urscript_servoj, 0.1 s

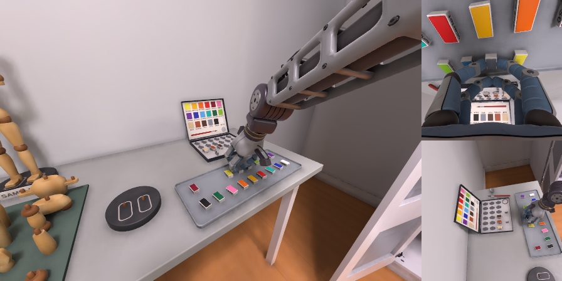R joints -27 4 115 11 37 -114, 734 264 27, 32 29 -90, -69 73 -1, 14, tips 18 -15 146, 18 15 146, -18 7 142, -18 -6 143. Torso joints 26. Base. Head 18 24. Camera 300 219 303, 87 29 -40, 31 -95 0
servoj([-0.4740, 0.0676, 1.9991, 0.1897, 0.6523, -1.9814])
rq_move(227)
set_thumb([0.018, -0.015, 0.146])
set_index([0.018, 0.015, 0.146])
set_middle([-0.018, 0.007, 0.142])
set_ring([-0.018, -0.006, 0.143])
set_torso([0.026])
set_base([0.000, 0.000, 0.0000])
set_head([0.3183, 0.4128])

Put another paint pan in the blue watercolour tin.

servoj([-0.4734, 0.0619, 1.9881, 0.1877, 0.6693, -1.9780])
rq_move(254)
set_thumb([0.018, -0.008, 0.143])
set_index([0.018, 0.004, 0.142])
set_middle([-0.018, 0.006, 0.142])
set_ring([-0.018, -0.006, 0.142])
set_base([0.000, 0.000, -0.0001])
